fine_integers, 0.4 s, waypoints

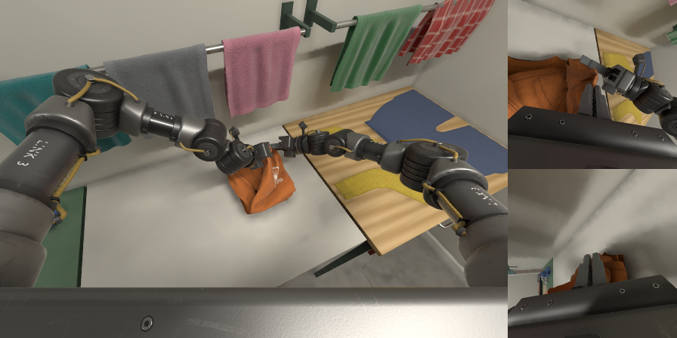R 673 -67 941, 36 79 -51, 33 -61 -72, 4. L 579 -42 1017, 62 -46 -64, -6 -84 55, 3. Base. Head 0 54. Camera 123 0 1557, 58 0 -81, 0 -100 0
67309,-6681,94079,-21522,-1708,-5975,378,57897,-4188,101702,24222,1820,8618,315,0,0,0,-5,9499

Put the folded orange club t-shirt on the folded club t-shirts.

68001,-5991,92839,-21990,-1548,-5257,46,58915,330,99406,23734,3587,7558,0,-2,0,1,1,9495
